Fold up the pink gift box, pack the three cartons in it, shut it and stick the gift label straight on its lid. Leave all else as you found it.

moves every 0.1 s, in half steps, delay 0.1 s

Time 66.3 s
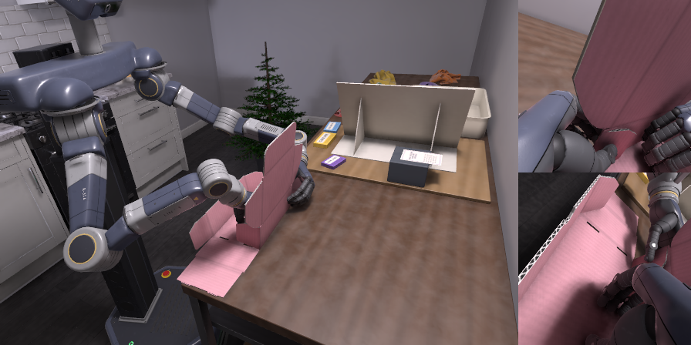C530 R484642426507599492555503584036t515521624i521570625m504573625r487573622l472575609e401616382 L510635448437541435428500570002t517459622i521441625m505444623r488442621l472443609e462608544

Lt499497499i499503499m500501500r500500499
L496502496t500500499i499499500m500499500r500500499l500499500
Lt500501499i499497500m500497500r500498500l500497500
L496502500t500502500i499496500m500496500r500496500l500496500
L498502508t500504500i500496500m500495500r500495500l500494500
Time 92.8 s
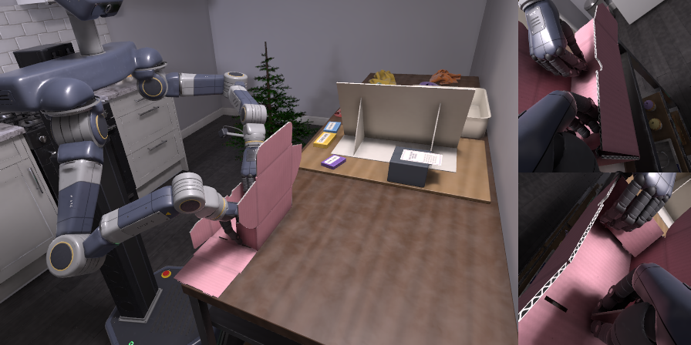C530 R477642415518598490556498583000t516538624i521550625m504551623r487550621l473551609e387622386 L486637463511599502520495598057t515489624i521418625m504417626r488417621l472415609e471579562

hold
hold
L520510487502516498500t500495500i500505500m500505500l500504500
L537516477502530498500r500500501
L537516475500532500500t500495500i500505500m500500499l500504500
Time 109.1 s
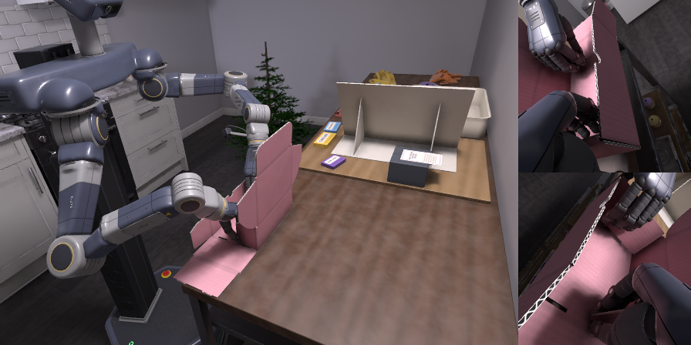C530 R477642415518598491556498583000t516538624i521550625m504551623r487550621l473551609e387622386 L488637465511599503520495598056t515489625i521418625m504418625r488418621l472415609e471578562

L504502498500502500500t500496500i500504500m500504500l500505500e502494498
L518506489500512500500t500495500i500505500m500505500
L529512481500524500500i500505500m500505500l500505500
L531514479500530500500t500496500i500505500m500499500r500500499l500505500
L529514481500528500500t500496500i500505500r500499500l500505500
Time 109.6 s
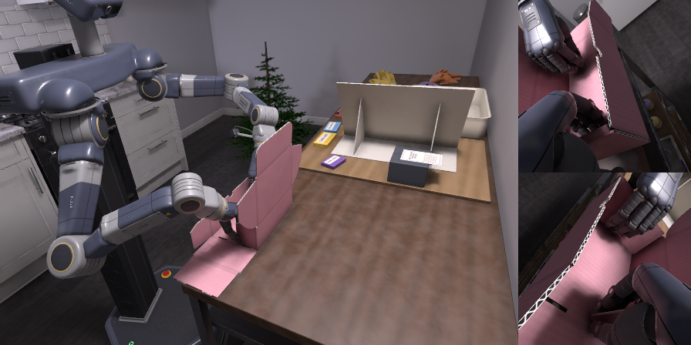C530 R477642415518598491556498583000t516538624i521550625m504551623r487550621l473551609e387623386 L493639462511599501535495593046t515484625i521424625m504421625r488418622l472421609e472580556

L521510481500520500500t500496500i501500500l500505500
L513508484500514498500t500496500i500499500l500505500
L508506486500508498500t500496500l500505500
L506504488t500496500l500505500
L502502490502500500500t500496500l500505500
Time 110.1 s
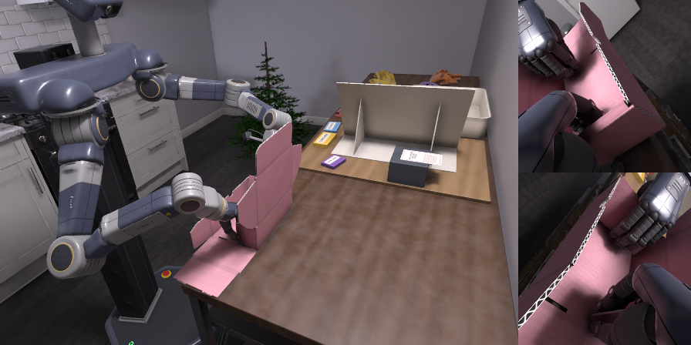C530 R477642415518598491556498583000t516538624i521550625m504551623r487550621l473551609e387623386 L497641458512599499546495589041t515478625i521423625m504419625r488417622l472430609e473583549

L502502492504500498500t500496500l500505500
L502500498498500498500t500496500l500503500
L502500504492500500500t499496500l500499500e497504516
L502498506484500503500t500493498i500504500m500502500r500501500l500492500
L504498508478500503500t502479493i500512498m500506499r500503500
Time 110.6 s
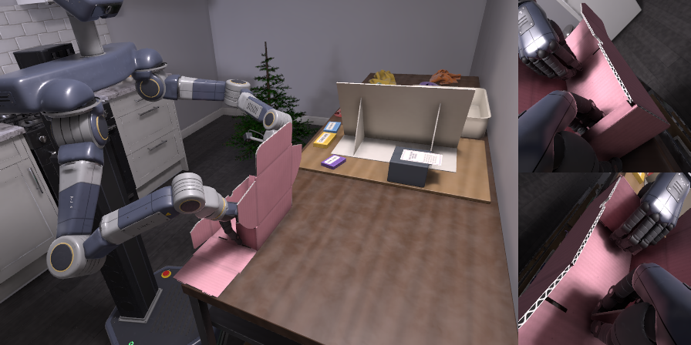C530 R477642415518598491556498583000t516538624i521550625m504551623r487550621l473551609e387622386 L497641458512599494547499588036t515473625i521423626m504420625r488417622l472430609e473584551

L504498508476498505500t503468486i499521495m500510498r500505499
L504496504474498507500t503469486i499519495m500509498r500505499l500499500
L500494500474500509500t503471486i499514496m500509498r500505499l500502500
L496494496476500509500i500508498m500506499r500505500
L496496494482500507500t502476488i500510497m500505499r500504500
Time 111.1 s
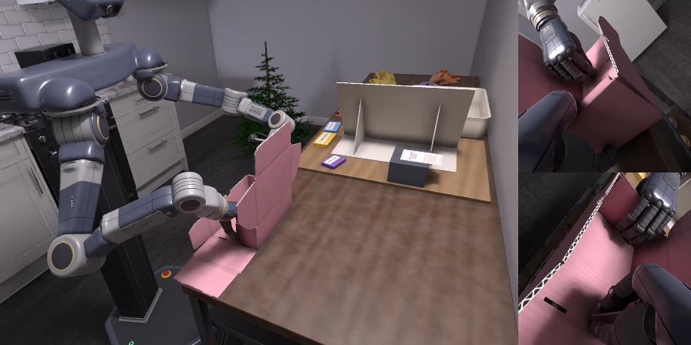C530 R477642415517598490556498583000t516537624i521549625m504551623r487549621l473551609e387622386 L499641461507596472545522587007t516459621i520440623m504433623r488424621l472426609e467594558

L498494494t503474488i500510497m500504500r500504500
L498494492506502502500t503472487i500511497m500503500r500504500e512480492
L496496488522502497500t503472486i500511496m500503500r500504500
L493496484530500495500t502472485i499514494m500504499r500504500l500502500
L493498482530500495500t502473486i499516494r500504500l500502500
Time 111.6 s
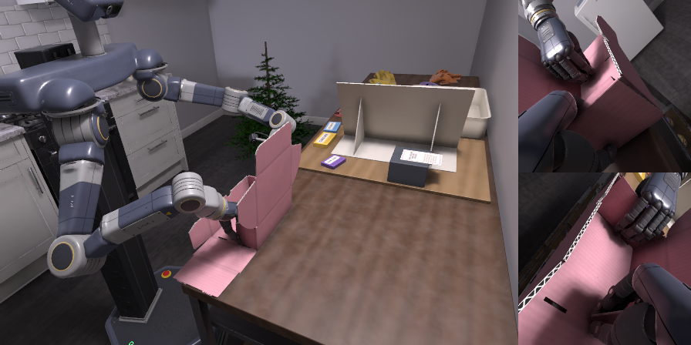C530 R477642415517598490556498583000t516537624i521549625m504551623r487549621l473551609e387622386 L499641461508598484546511588004t516458622i521440624m504437623r488431621l472427609e470589555

L493498484528500493500r500504500l500502500
R496530498 L493498484526500493500t502471485i499515495r500504499l500502500
L496498486516500495500r500503499l500502500
Lt502470484i499514495r500503500l500502500
L496500490l500502500
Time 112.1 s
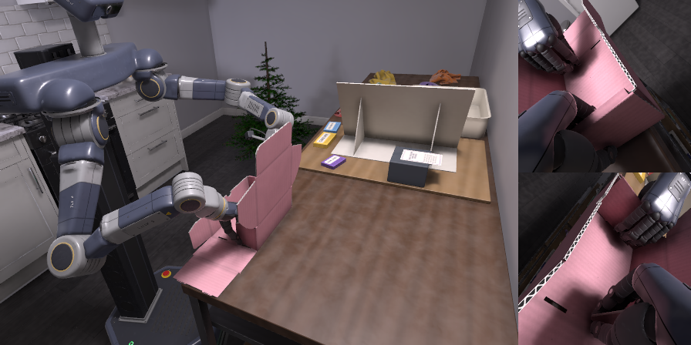C530 R477642415518598490556498583000t516537624i521549625m504551623r487549621l473551609e387622386 L499641460513599501546493589004t516459623i520441624m504439622r488436620l473430609e473582549

Lr500502500l500502500
L496500490498500500500t502473486i500512495m500501500r500502500l500502500
L496500492488500498500t500480491i500508497m500499501
L496498494474500497500t499484493i500506498m500498501e487526538
L496496496468498497500t499487495i500504499m500497501r500501500l500501500
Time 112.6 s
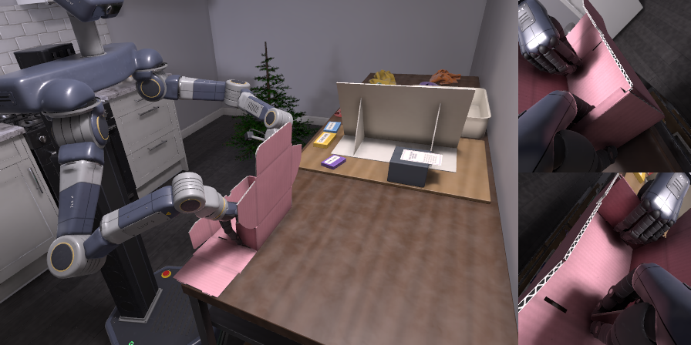C530 R477642415518598490556498583000t516537624i521549625m504551623r487549621l473551609e387622386 L499641460514599492545501589005t516460623i521441624m504438623r488438621l473433609e472585554

R496530498498498504500 L496496496468498497500t498489496i500502499
L496496496466498497500t498491497m500498501
L496496496466498497500t498492497i500501500m500498501l500501500
L498496498466498497500i500500501
L498496498468498497500i500499500e463550523
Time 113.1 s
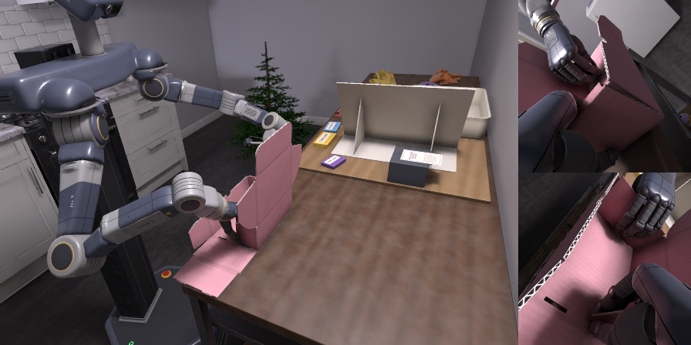C530 R477642415517598490556499583000t516537624i521549625m504551623r487549621l473551609e387622386 L498640460517591462544527586010t515462624i521441624m504434624r488437622l473433609e463599564

L500496498480498499500t501489496i500501499
Lt501488496r500501500l500501500
Lt501488496i500501500
Lt500488496i500499500m500499500
L500498498496498498500r500502499
L498504498488494492500
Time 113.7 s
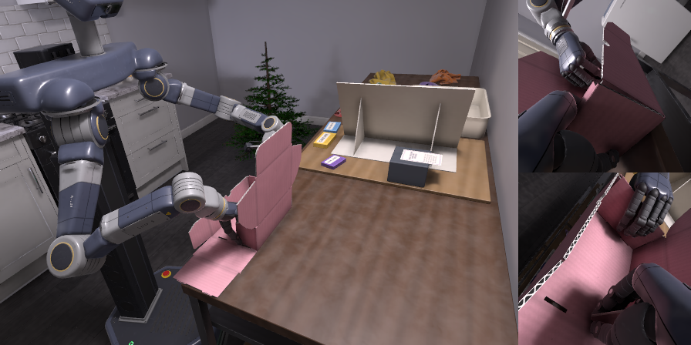C530 R477642415517598490556498583000t516537624i521550625m504551623r487549621l473551609e387622386 L498640460519588456544533584012t516464624i521440624m504434624r487436622l473431610e460602566

L496510500482492487500
L496514502482492487500t499488496l500502500
L496520502486494490500t499488496
L498524502490498494500r500502499l502502500
L498528502l502501500
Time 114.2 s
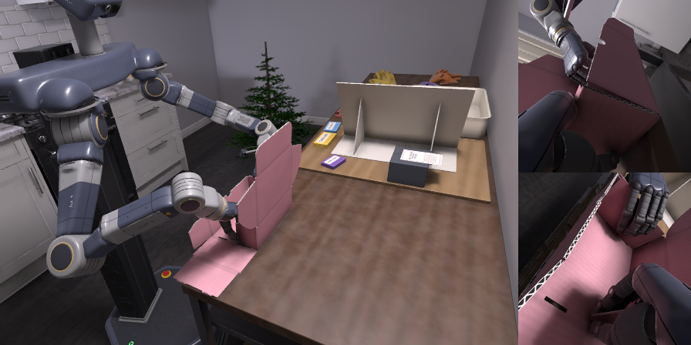C530 R477642415518598490556498583000t516537624i521550625m504551623r487549621l473551609e387622386 L498640460529581449542537583014t515465624i521439624m504433624r487435622l472427610e454609569

L498534502t501488496i500502500l501501500
L498540502l500500499
L498542502l500499500
L498544502
R498532498 Ll501501500
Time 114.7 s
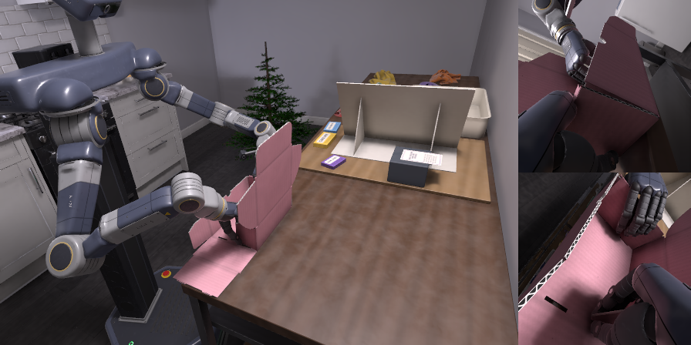C530 R477642415518598490556498583000t516538624i521550625m504551623r487550621l473551609e387622386 L498641460529581449540538583014t514465624i521439624m504433624r487434622l472423609e454610569

Ll501501500
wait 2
Lt503482494i500506499m500502500
Lt504473489i499511497m500504499r501505499l501502500
L500544502
Lt504473489m500503499
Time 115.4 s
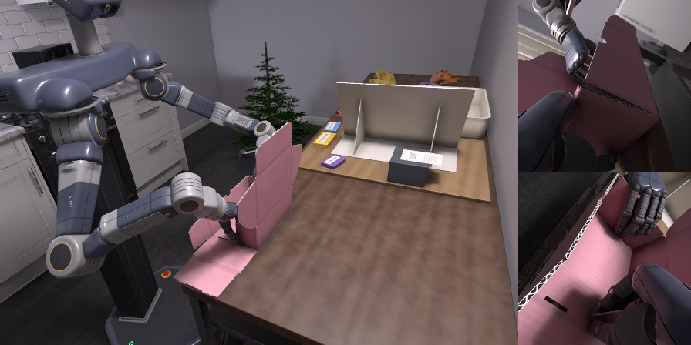C530 R477642415518598490556498583000t516538624i521550625m504551623r487550621l473551609e387622386 L498641460529581449539538584009t514464624i521442623m504436624r487434622l472423609e454609569

Li500507497
hold
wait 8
L500534502t506466483i499511496m500503499r500506498l501503500
L498524502t506465481i499512495
L498514502t506465481m500503498r500507498
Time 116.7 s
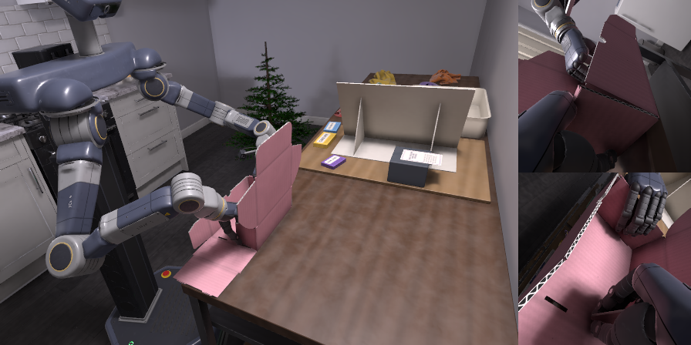C530 R477642415518598490556498583000t516538624i521550625m504551623r487550621l473551609e387622386 L498641460529582450540537584008t514463624i520443623m504437623r487434622l472423609e454609570

L498506502l500503500
L498504502
hold
L498504502490504496500t505465481m500502500l501503500
hold
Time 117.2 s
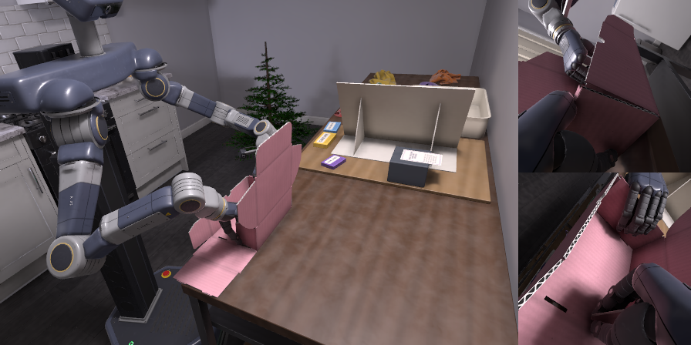C530 R477642415518598490556498583000t516538624i521550625m504551623r487550621l473551609e387622386 L498641460530582451541536584006t515463624i520444623m504439623r487435622l472426609e454609570

hold
L498508502
L498514502
L498518502
L498524502
L498530502
L498536502
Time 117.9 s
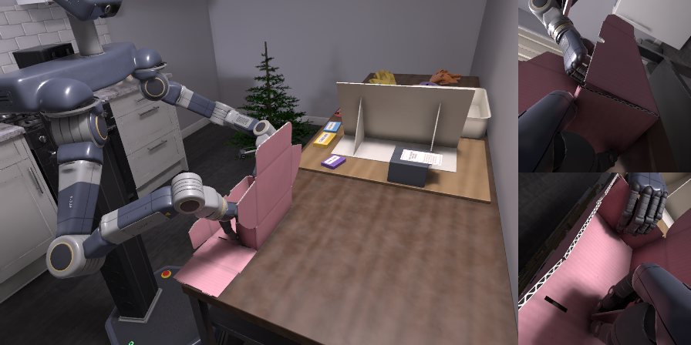C530 R477642415518598490556498583000t516538624i521550625m504551623r487550621l473551609e387622386 L498641460530581450540536584006t514463623i520444623m504439623r487435622l472425609e453610569

L498540502
L498542502
hold
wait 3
R498524500t501510497i499495498 L498536500t503482493i500506498m500501499r500503499l500502500
R498516500t500499500i500501500m500499500 L498530500t500501500i500501500m500501500r500501500l500500501
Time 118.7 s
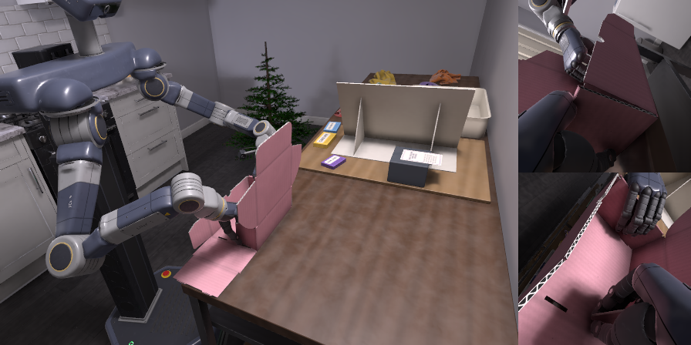C530 R477642415518598490556498583000t516538624i521550625m504551623r487550621l473551609e388622386 L498641460530582451540536584006t513462623i520444623m504438623r487435622l472425609e454610569

R500508500t500498500i500501500m500502500r500502500l500502500 L498522500t500501500i500498500m500499500r500499500l500498500
R500498500t500498500i501503500m500503500r500503500l500503500 L498516500t500502500i500497500m500497500r500497500l500497500
R500490500t500497500i501504500m500505500r500505500l500505500 L498508500t500502499i500496500m500495500r500495500l500496500
R502478500t500493500i500514501m500509501r500508500l499510500 L498504500496504496500t501510500i500491501m500491501r500492500l500494500
R500464500498500496500t500486500i500517500m500517502r500518501l499519500 L496500496510504502500t501519500i500480502m500486502r500489499l501491500
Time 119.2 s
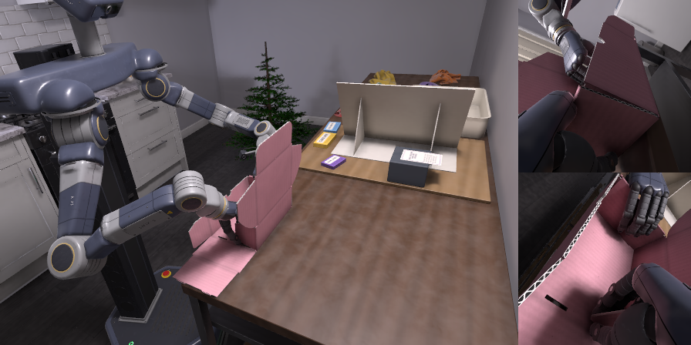C530 R477639415516598490555500583010t516532624i522557625m504557623r487555621l473557609e389621384 L498641460529581449542538583019t513469623i520437623m504433623r487429622l472419609e453611569

R496450498496498494500t500489500i499515500l499513501 L496498492524504505500t501516501i501478502m500490502r500493499l501495500
R494432496494498492500m500510501r500511501l500510500 L496498488530504509500t501509501i501486501m500495501l500499500e555434476
R488422488494498490500r500505500l501505500 L496496490534504511500i501500500l500503500
R467432467496498492500t499500500e483472473 L496496492534504511500i500505500l500505500
R446448448498500496500 L496496492534504511500i500505500
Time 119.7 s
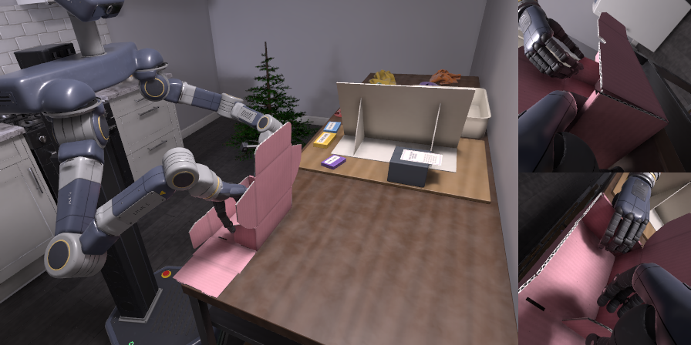C530 R475623412522596486554500584036t516521624i521572625m504572625r487572622l473574609e390614378 L498640458521593470542519589048t515484625i521419625m504423625r487422621l473416609e466594562

R448462450 L496496490534504511500t500499500l500503500
R461474463 L496496490534504509500l500502500
R479488483 L496500492528504507500
R494498496 L496504494518502505500
L496506496508500504500
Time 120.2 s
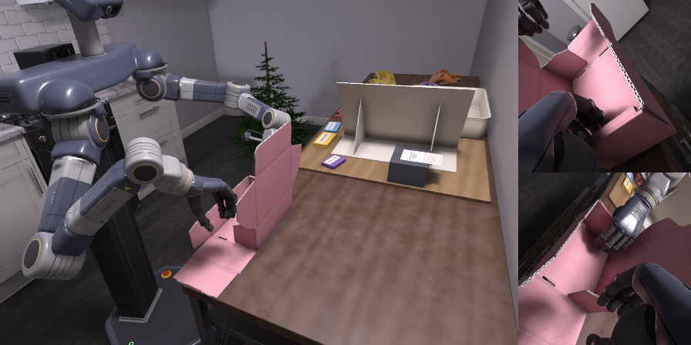C530 R466615402524596485554499584035t515522624i521572625m504572625r487573622l473575609e383612376 L497640456511599498545496589046t515484625i521423625m504423625r487422621l473420609e473583548

L494508498
L496506500500500500500
hold
hold
hold
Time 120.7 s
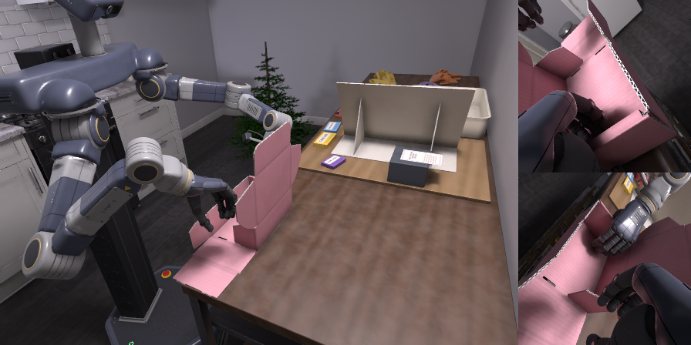C530 R466615402523596485554500584035t515522624i521572625m504572625r487573622l473575609e383612376 L496641456510600501545495589046t515484625i521423625m504423625r487422621l473420609e473584546

R502500504 L498502504 B500500499
R504498506500498500500 L500500506500498500500e500494504 B499501497
R508498506 L502500508t501500499 B499501494
R510500508500498500500 L504500512500496498500 B498502492
R514500510500496500500 L507502516 B498502490
R516498513500494500500 L509502518500496500500 B497502488
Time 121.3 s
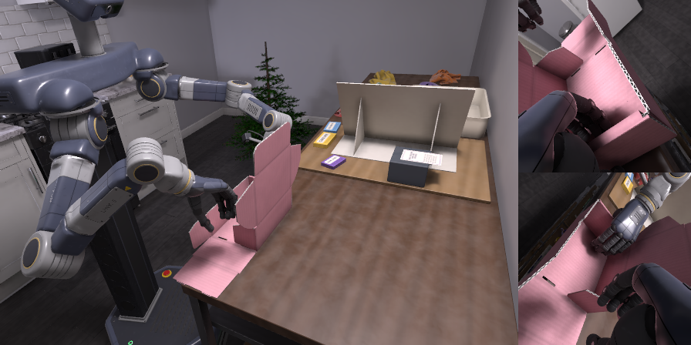C530 R466616402523596485554500584035t515522624i521572625m504572625r487573622l473575609e383611376 L496641456510599501545494589046t515484624i521423625m504423625r487422621l473420609e474583547

R520498513498494500500 L511500520500494500500 B497503487
R522500513498494500500 L513500522500492500500 B497504485
R525500517500494498500 L513500524500492500500t500500501 B497504483
R529498519500492498500 L515500526500492500500 B496504481
R531498519500492500500 L515500528500492500500 B495504480
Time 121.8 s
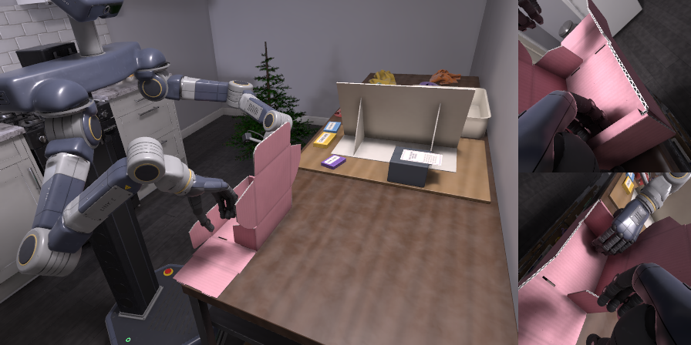C530 R466616402523596485554500584035t515522624i521572625m504572625r487573622l473575609e381609376 L496641456510600501544495590046t515484624i521423625m504423625r487422621l473420609e475583548

R531498521500492500500 L515500528500492500500e499496520 B495504479
R533500521500492500500 L515500530500492500500 B496504478
R535500521500490500500 L517500531500492498500 B496505478
R535498521500490498500 L519500529500490498500t499499499 B495505477
R535498523500490498500e534484495 L519500531500490500500 B495505477
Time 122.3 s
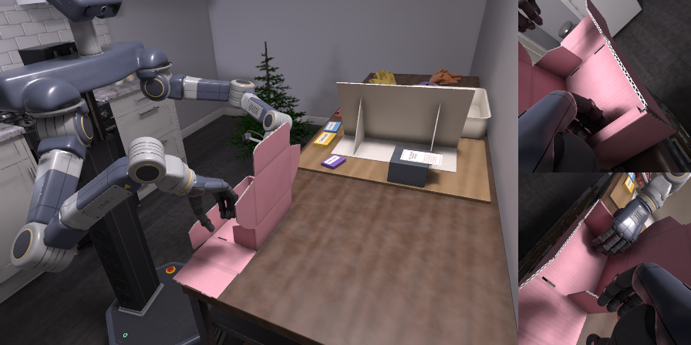C530 R466616402523596485554500584035t515522624i521572625m504572625r487573622l473575609e379606377 L496641456510599501544494589046t515484624i521423625m504423625r487422621l473420609e477583549

R535498521500490500500 L517500531500490500500 B495505477
R535500519500492500500 L517500531500490500500 B495505477
R535500521500492498500 L517500531500492500500 B495505477
R533498521500492498500 L517500529500492500500e499496520 B495505478
R531498521500492500500 L517500527500492500500 B495505479
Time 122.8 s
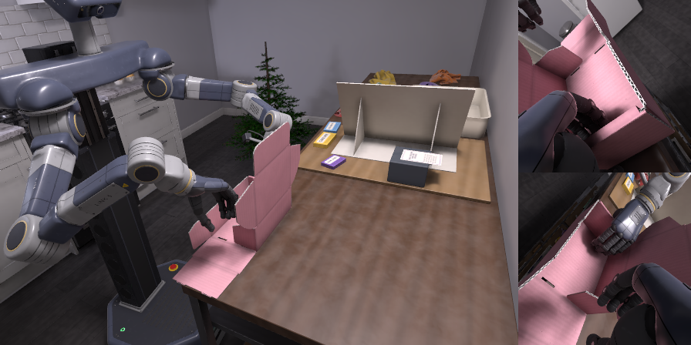C530 R466616402523596485554500584035t515522624i521572625m504572625r487573622l473575609e377602379 L496641456510600501544495589045t515483624i521423625m504423625r487422621l473420609e479583550

R531498519500492500500 L515498528500492500500 B496504480
R529498517500492498500 L513500526500492500500 B496504481
R526500515500492498500 L515500524500492500500 B496504482
R522500515500494500500 L513498522500494500500 B497503484
R520498513500494500500 L511498520500494498500 B497503486
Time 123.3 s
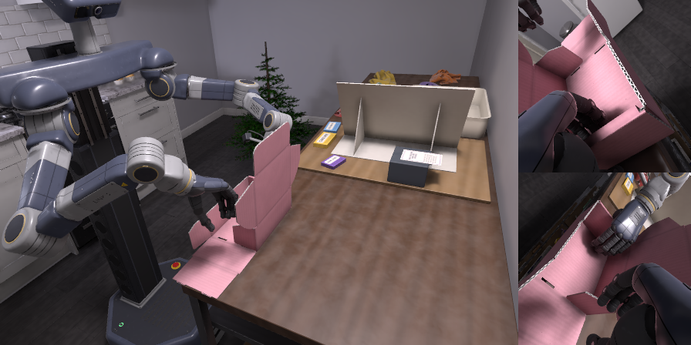C530 R466615402523596485554500584035t515522624i521572625m504572625r487573622l473575609e375600382 L496641456510600501544495590045t515483624i521423625m504423625r487422621l473420609e481583551

R518498511500494500500 L509500516 B497503487
R514498510 L506500514500496500500t500501501 B498502489
R510498508498498500500 L504500512 B498502492
R508500506 L502500508500498500500 B498501494
R504500506500498500500 L502500506 B499501496
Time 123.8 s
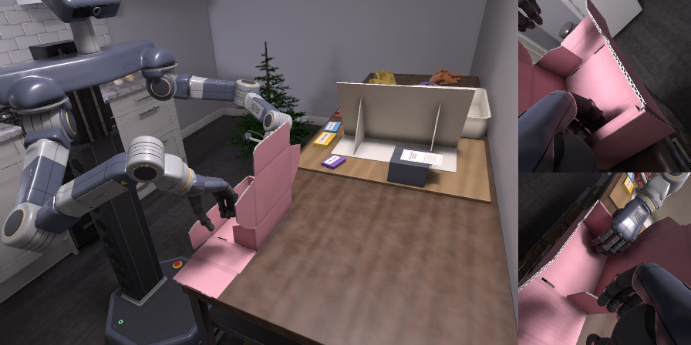C530 R466615402523596485554501584035t515522624i521572625m504572625r487573622l473575609e374599383 L496641456510599500545495589046t514484625i521423625m504423625r487422621l473420609e481584551

hold
hold
hold
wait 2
L498504502
L498510502i499500501
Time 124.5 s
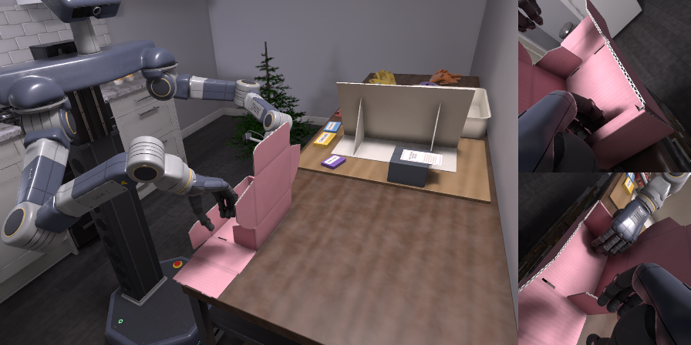C530 R466615403523596485554500584035t515522624i521572625m504572625r487573622l473575609e374598384 L496641456510599500545495589046t515484625i521423625m504423625r487422621l473420609e481584551

L498514502
L500520502i500498501
L502526502
L502532504
L502536504t501499500i500495501
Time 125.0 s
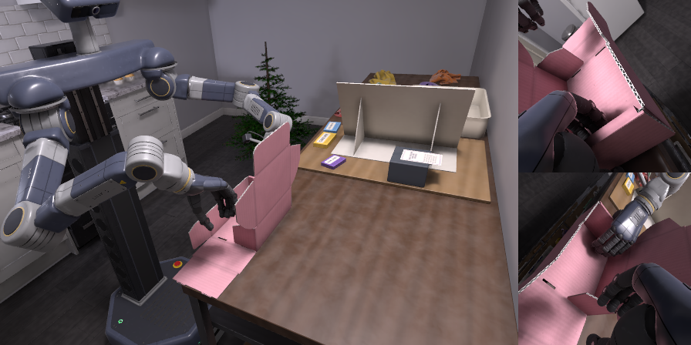C530 R466615403523596485554500584035t515522624i521572625m504572625r487573622l473575609e375598384 L496642456509600498545498589044t515484625i521426625m504423625r487422621l473420609e481586551

L502540506
Lt501499499i500493501
Li501492502
Li501492502
Li501491502
Li501490502
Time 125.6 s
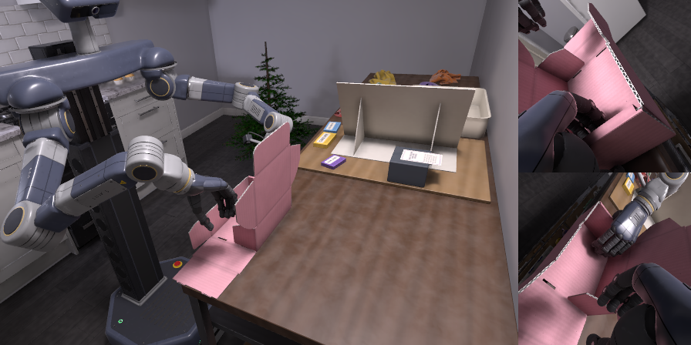C530 R466615403523596485554500584035t515522624i521572625m504572625r487573622l473575609e375599384 L496642455508600497545499589043t516483624i521426624m504423625r487422621l473420609e481587551

R486504494504510506500 L502542506t500500501i501489503
R466508487510522514500 L502544506i501489503
R453512483513530520500 L502546506t499500501i500488503
R453514481513530520500 Li500487502
R455514481513530520500 Li500486502
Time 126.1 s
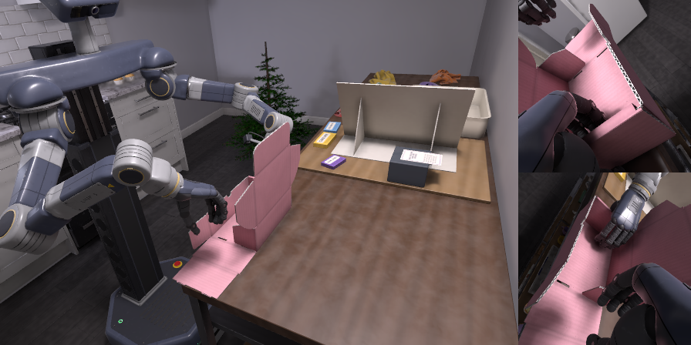C530 R455618400509599490569501572035t515522624i521572625m504572625r487573622l473575609e368601383 L496642456508600496545500589044t515484625i521427624m504423625r487422621l473420609e480587551

R457514481513530520500 L502546506i501485502
R457512483513530520500 Li501484502
R455512483513530520500e466502499 Lt500499499
R455512483513528520500
R457514483513528520500 Li501484502
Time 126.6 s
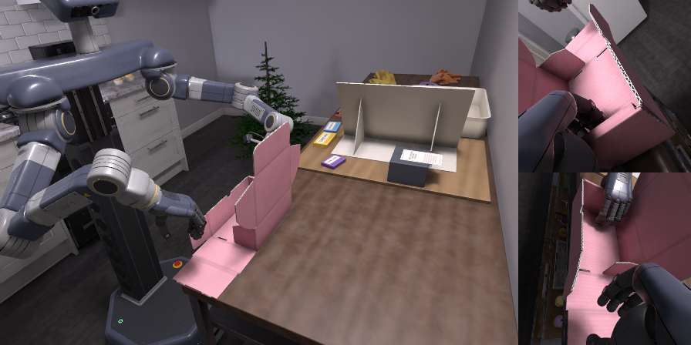C530 R442621396489599502586508550035t515522624i521572625m504572625r487573622l473575609e359603384 L496642456508600496545500589043t515483624i521426624m504423625r487422621l473420609e480587551

R460516489515530518500 L502548504
R464516499515530516500 Li501483502
R468518513514532512500
R473522523516532509500
R475524525516532509500
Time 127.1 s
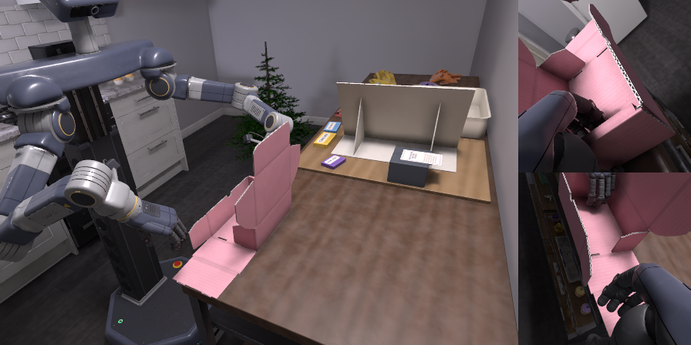C530 R431625399481596521596514524035t515522624i521572625m504572625r487573622l473575609e350609388 L496642456508600496545500589043t515483624i521426625m504423625r487422621l473420609e480587551

R475524527516532509500e465530529 Lt501500501i501482502
R475524527516532507500
R477522529516532507500
R489518534514526508500
R503514542510518506500 Li501481501
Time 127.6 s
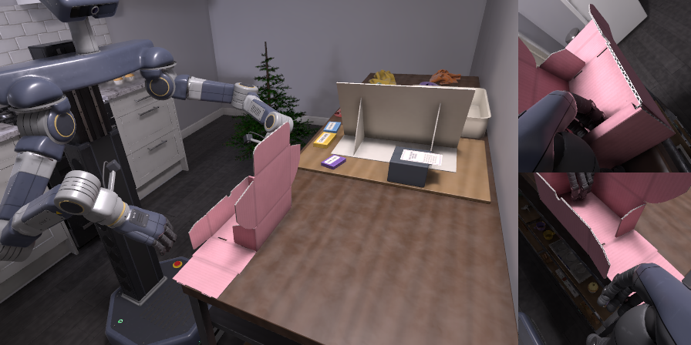C530 R424631408483590541598519497035t515522624i521572625m504572625r487573622l473575609e342619398 L496642456508600495545501589044t515483625i521426625m504423625r487422621l473420609e480587551

R520508549 Lt500501500
R532504555
R541502531500506500500e526498489 Li501481501
R550502494500514500500 Li501481501
R553502472502518500500 Lt500500499i501481501
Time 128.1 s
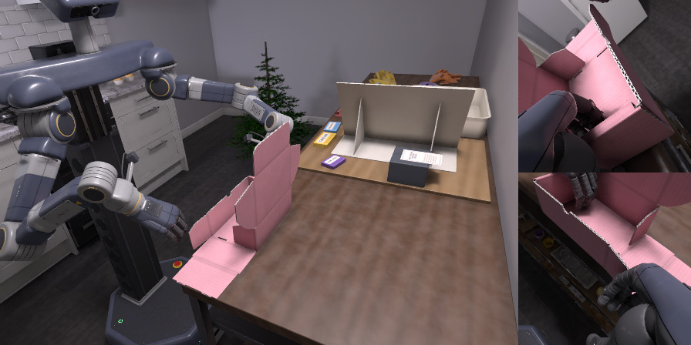C530 R432631418486589543597521489035t515522624i521572625m504572625r487573622l473575609e347620398 L496642456508600495545501589045t515484625i521425625m504423625r487422621l473420609e480587551

R553502470502518500500 L500548502
R553504472500520500500 Li501480501
R553502478500522500500
R556502490502528500500
R558504502502532498500
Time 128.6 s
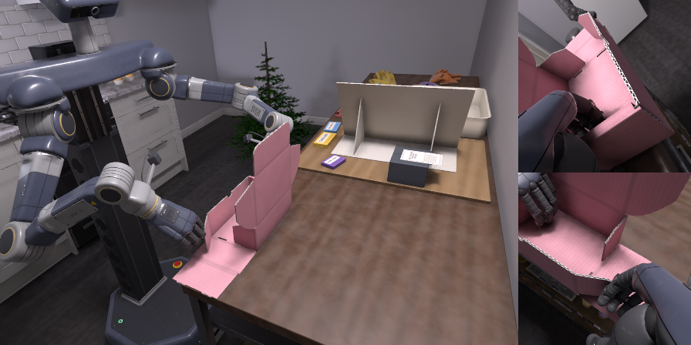C530 R446631412496588547593521469035t515522624i521571625m504572625r487573622l473575609e356618395 L496642456508600496545500589045t515484624i521425625m504423625r487422621l473420609e480587551

R547508519502530498500e522506505
R533512533504522498500i500502500e514510512
R525514539504514500500
R523512537502510500500i501502500
R525508535
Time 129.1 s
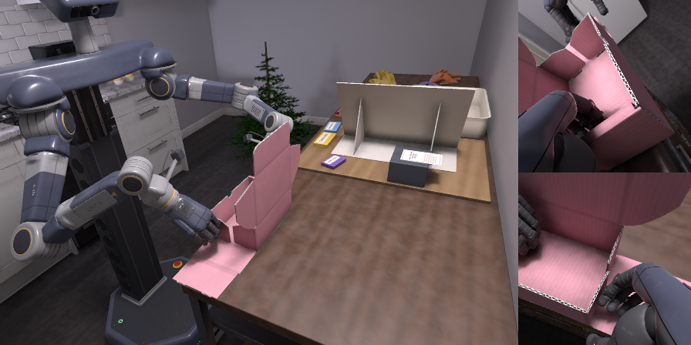C530 R455633421506587548585521452035t515522624i520572625m504572625r487573622l473575609e362621398 L496642456508600496545500589045t515484624i521425625m504423625r487422621l473420609e480587551

R527506533 Li501479501
R533504529
R537502523
R526502513
Ri500499500
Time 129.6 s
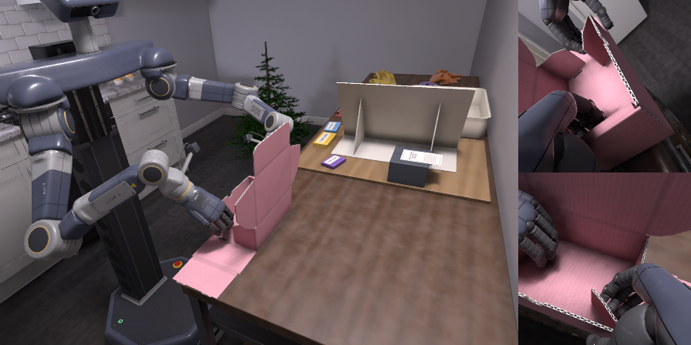C530 R463633429506587548585521452036t515522624i521574625m504572625r487573622l473575609e369620398 L496642456508600495545501589045t515484624i521425625m504423625r487422621l473420609e480587551

hold
hold
Ri500498500
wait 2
R506504494i500498500
R506506492
hold
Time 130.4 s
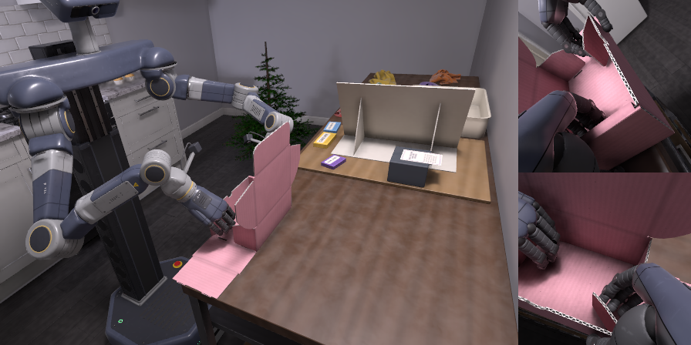C530 R463634428506587548585521452036t515521624i521572625m504572625r487573622l473575609e370619398 L496642456508600495545501589045t515484624i521425625m504423625r487422621l473420609e480587551

hold
Rt500501500i500498500m500499500r500499500
R500502500t500510500i500499500m500491500r500491500l499492500 Li502479501
R496502502t500512500m500488500r500488500l499489500
R494502502t500501500i500498500m500495500r500495500l500494500e492500496
R494502502t502511497i499489498m500502499
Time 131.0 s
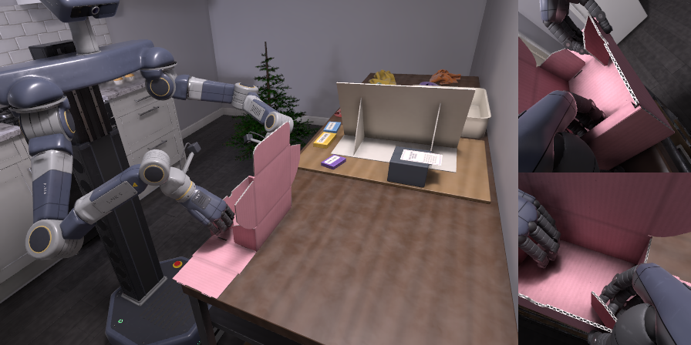C530 R462634429506587548585520452024t515528625i521571626m504563626r487563622l472566609e369620398 L496642456508600495545501589045t515484624i521425625m504423625r487422621l473420609e480587551

R494500502t503525490i499484496m500499497
R494500502t504534484i499480493m500495496
R494500500t504527487i500487495
R496498498t504523489i500486496m500493499r500495500l500495500 Li501479500
Rt503518492
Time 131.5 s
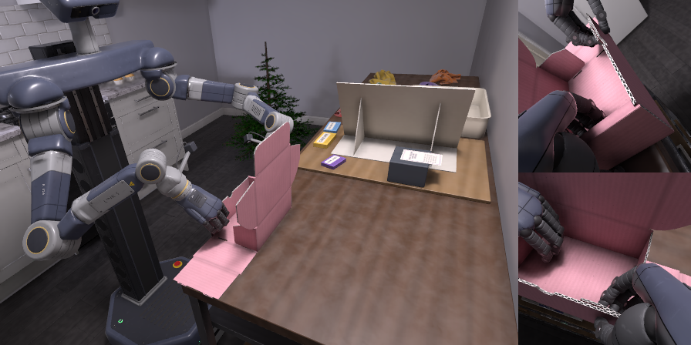C530 R460633430506587548585520452003t515543620i521561624m504561623r487562622l473564609e367621399 L496642456508600495545501589046t515484624i521424625m504423625r487422621l473420609e480587551

Rt502511496i499487496m500494499r500495500l500495500
Rt502515493i499486495 Li501480501
Rt503518491i499485494m501494498
Rt503523489i499482493m501491497r501495498l500498500 Li501481501
Rt503522490i499483494
Rt502516493i500487496m500494498r501496499 Li501482501
R502502496t501506498i501496499m500498499r500499500l500501500 Li500482502
R504502494t500499500i500501500m500501500r499502500l500502500 Li500483502
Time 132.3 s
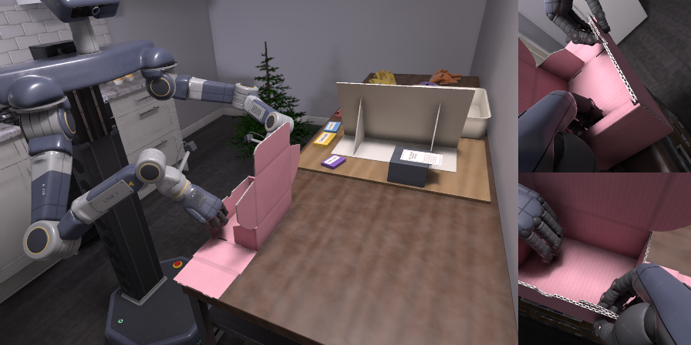C530 R460633430507587548585520452004t515541622i521560625m504560624r488559622l473559609e367621398 L496642456508600495545501589046t515484624i521423624m504423625r487422621l473420609e480587551

R506504492t500498500i500503500m500503500r499504500l500504500
R508504488t500498499i500504500m500504500r500505500l500505500
R505504482t500497499i500504500m500505500r500505500l500505500
R503504478t499484501i500514500m500513501r500514500l500511500 Li502482501
R499504470t499472501i500525500m500520501r500519500l500521500
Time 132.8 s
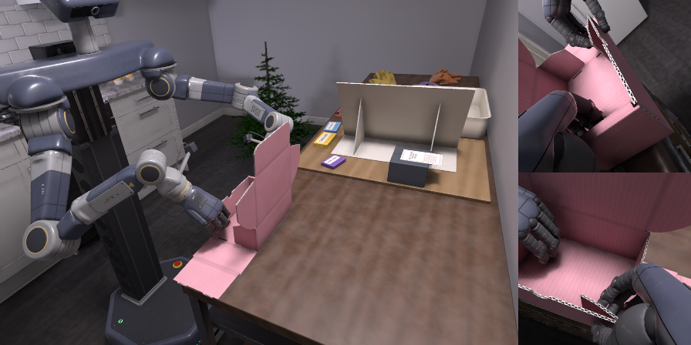C530 R460634427506587548585521452017t515533622i521566625m504565624r487565622l473566610e367620398 L496642456508600495545501589045t515484624i520424625m504423625r487422621l473420609e480587551

R495506466t500465500i500532498m500518501r501517501l499521500
R491506462t500481500i500517499m500514500r501514500l500513499
R487504454t500495500i500503500
R482502449i500494501l500503499e472496493
R478504445i500495501e470494493
